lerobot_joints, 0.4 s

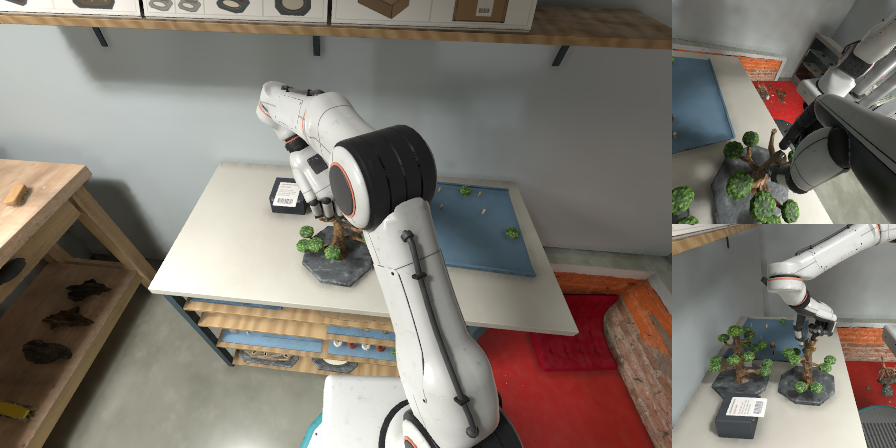R joints -28 38 71 -65 137 123, 561 169 212, 7 -15 -99, -81 -59 3, 16, tips 22 40 177, 22 93 178, 9 62 105, -14 57 93, -31 56 84. Torso joints 573. Base. Camera 20 160 786, 65 2 -76, 3 -100 0
{"j1.pos": -27.6, "j2.pos": 38.5, "j3.pos": 71.5, "j4.pos": -65.1, "j5.pos": 137.1, "j6.pos": 123.2, "grip.pos": 11, "thumb_x.pos": 21.9, "thumb_y.pos": 40.4, "thumb_z.pos": 177.0, "index_x.pos": 21.7, "index_y.pos": 92.6, "index_z.pos": 177.9, "middle_x.pos": 8.9, "middle_y.pos": 61.9, "middle_z.pos": 105.0, "ring_x.pos": -13.9, "ring_y.pos": 56.5, "ring_z.pos": 93.5, "little_x.pos": -30.6, "little_y.pos": 55.6, "little_z.pos": 84.4, "t1.pos": 572.9, "forward.pos": 0.0, "left.pos": 0.0, "turn_left.pos": 0.0}

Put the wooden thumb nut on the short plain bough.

{"j1.pos": -27.7, "j2.pos": 38.5, "j3.pos": 71.5, "j4.pos": -65.2, "j5.pos": 137.2, "j6.pos": 123.3, "grip.pos": 15, "thumb_x.pos": 20.9, "thumb_y.pos": 33.4, "thumb_z.pos": 178.0, "index_x.pos": 21.7, "index_y.pos": 100.1, "index_z.pos": 179.4, "middle_x.pos": 8.4, "middle_y.pos": 62.4, "middle_z.pos": 113.0, "ring_x.pos": -14.0, "ring_y.pos": 56.5, "ring_z.pos": 93.4, "little_x.pos": -29.9, "little_y.pos": 55.6, "little_z.pos": 83.7, "t1.pos": 572.9, "forward.pos": 0.0, "left.pos": 0.0, "turn_left.pos": 0.0}
